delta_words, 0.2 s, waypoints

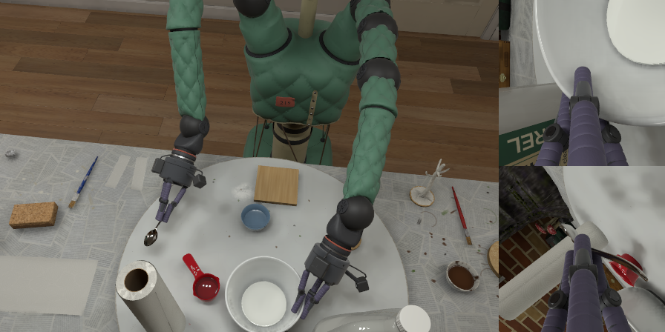R -211 884 491, -32 46 -83, 16 89 43, 8. L 119 889 265, -45 61 -65, -45 47 76, 11. Camera 966, 1 81 59, 100 -1 0

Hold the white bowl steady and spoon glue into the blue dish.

R right 4 up 7 near 3 tipaway 0 close 1 L down 1 tipaway 0 close 4
